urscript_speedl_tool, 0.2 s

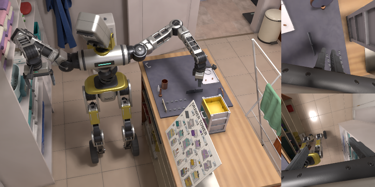R -511 1090 1095, 0 100 0, -98 0 -20, 110. L 369 1373 1375, 12 99 -4, -28 0 -96, 15. Base. Camera 1547, -1 73 69, 100 1 0

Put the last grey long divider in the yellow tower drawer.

speedl(in_tool([0.000, 0.000, 0.000, 0.00, 0.00, 0.00]), a=5) # right
rq_move(0) # right
speedl(in_tool([-0.077, -0.186, 0.100, 0.09, -0.31, -1.13]), a=5) # left
rq_move(221) # left
set_base([0.000, 0.000, 0.00])
